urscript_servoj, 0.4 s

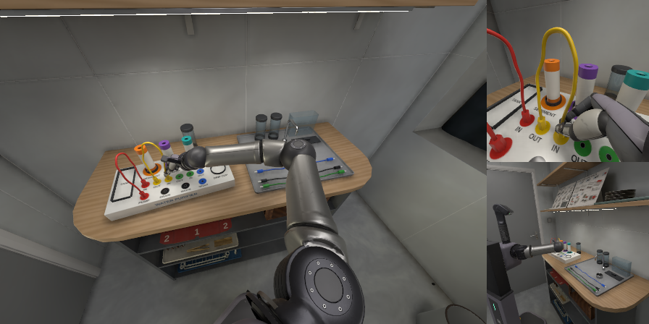R joints 96 57 75 99 -123 -31 104, 615 -119 941, 25 66 -70, 92 -39 -4, 0, tips 13 33 105, 14 46 106, 5 37 55, -8 34 51. Torso joints 732. Base. Head -43 45. Camera 109 -57 1408, 52 -48 -70, -68 -74 0
servoj([1.6719, 0.9861, 1.3004, 1.7356, -2.1421, -0.5476, 1.8107])
rq_move(255)
set_thumb([0.013, 0.033, 0.105])
set_index([0.014, 0.046, 0.106])
set_middle([0.005, 0.037, 0.055])
set_ring([-0.008, 0.034, 0.051])
set_torso([0.732])
set_base([0.000, 0.000, 0.0000])
set_head([-0.7424, 0.7799])

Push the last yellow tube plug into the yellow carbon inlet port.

servoj([1.6452, 0.9744, 1.2934, 1.7168, -2.1707, -0.5275, 1.8289])
set_thumb([0.015, 0.053, 0.097])
set_index([0.018, 0.025, 0.097])
set_middle([0.005, 0.038, 0.052])
set_ring([-0.008, 0.035, 0.047])
